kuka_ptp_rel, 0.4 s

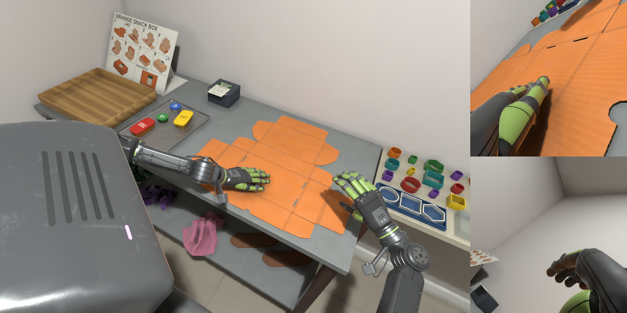R joints 35 37 -15 67 142 -65 -103, 589 -236 979, 55 75 -36, 0 44 90, 83, tips 15 -2 124, 21 96 125, 4 96 125, -12 97 122, -28 97 106. L joints 76 35 -101 95 34 -34 57, 555 46 808, 18 -13 -97, -80 55 -22, 29, tips 55 -104 74, 26 -142 99, 5 -154 101, -17 -145 97, -39 -121 88. Torso joints 380. Base. Camera 24 -178 1564, 63 32 -70, 50 -86 6

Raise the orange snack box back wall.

R: PTP_REL {A1 -0.06, A2 0.03, A3 0.02, A4 0.12, A5 0.01, A6 0.05, A7 0.02}
L: PTP_REL {A1 0.71, A2 0.13, A3 0.05, A4 0.47, A5 0.85, A6 -0.41, A7 -0.33}
L: GRIP(28.9)
L: SET_index({index_x 1.0, index_y -2.2, index_z -2.5})
L: SET_little({little_x 0.5, little_y 2.8, little_z 2.5})
